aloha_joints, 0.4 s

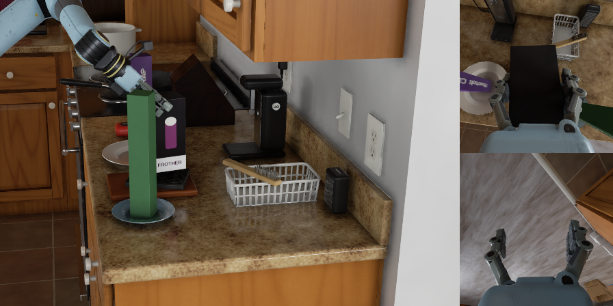R joints 28 0 85 0 -110 0, 515 -241 761, 0 0 -100, 0 100 0, 104. L joints 2 118 124 65 -73 -83, 451 537 1134, 46 56 -70, 78 -63 1, 85. Torso joints 409. Camera 1584 -949 1676, -50 80 -34, 85 53 2
[0.027, 2.066, 2.166, 1.136, -1.266, -1.444, 0.82, 0.490, 0.000, 1.478, 0.000, -1.914, 0.000, 1.00, 0.409]

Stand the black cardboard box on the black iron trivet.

[-0.015, 2.024, 2.181, 1.073, -1.276, -1.409, 0.58, 0.489, 0.000, 1.479, 0.000, -1.915, 0.000, 1.00, 0.409]
